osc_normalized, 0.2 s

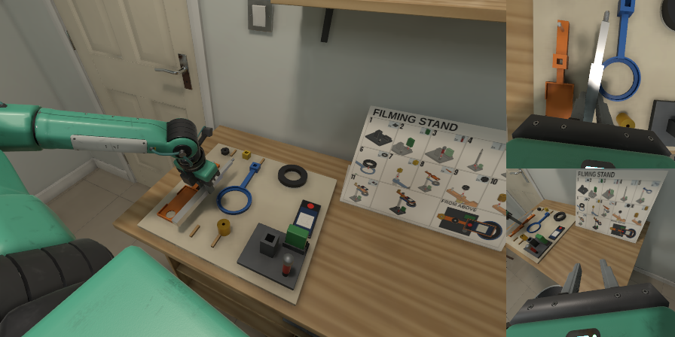R 441 -290 275, 55 56 -62, 71 -71 0, 36. L 447 435 79, 22 1 -97, 5 -100 0, 19. Base. Head 34 42. Camera 122 47 600, 61 42 -67, 56 -83 0

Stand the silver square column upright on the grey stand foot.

[0.000, 0.000, 0.000, 0.000, 0.000, 0.000, 0.34, -0.004, -0.092, 0.127, -0.010, -0.164, -0.156, 1.00, 0.000, 0.000, 0.000, 0.000, 0.000]
